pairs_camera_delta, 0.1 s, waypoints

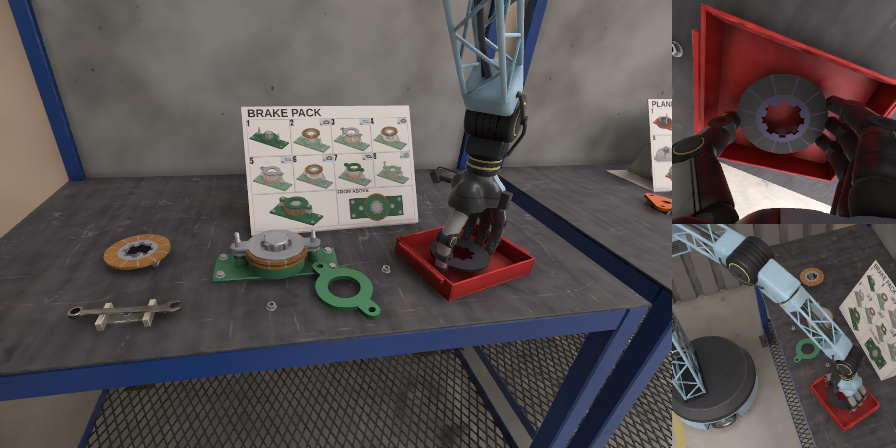R 266 54 765, -3 87 49, 75 -30 58, 115, tips 0 -71 176, 30 62 178, 0 67 178, -30 59 178. Base. Camera 447, 4 -87 -49

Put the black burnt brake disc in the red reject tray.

position x=+0 y=+9 z=+5 rotation rx=+0.9 ry=+0.0 rz=+0.0 grip=-13 thumb thumb_x=+0 thumb_y=+3 thumb_z=+0 index index_x=+0 index_y=-1 index_z=+0 middle middle_x=+0 middle_y=-2 middle_z=+0 ring ring_x=+0 ring_y=+0 ring_z=+0
